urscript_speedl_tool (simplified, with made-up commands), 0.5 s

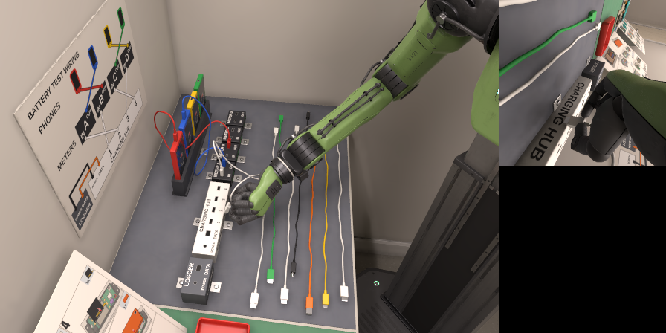R -50 771 599, -89 43 13, -10 9 -99, 4, tips 18 32 107, 18 58 108, 6 44 63, -10 43 56. Base. Camera 824, 0 73 69, 100 0 0

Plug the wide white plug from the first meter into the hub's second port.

speedl(in_tool([-0.014, -0.002, 0.015, 0.00, -0.03, 0.00]), a=5)
rq_move(255)
set_thumb([0.000, 0.000, 0.000])
set_index([0.000, 0.000, 0.000])
set_middle([0.000, 0.000, 0.000])
set_ring([0.000, 0.000, 0.000])
set_base([0.000, 0.000, 0.000])
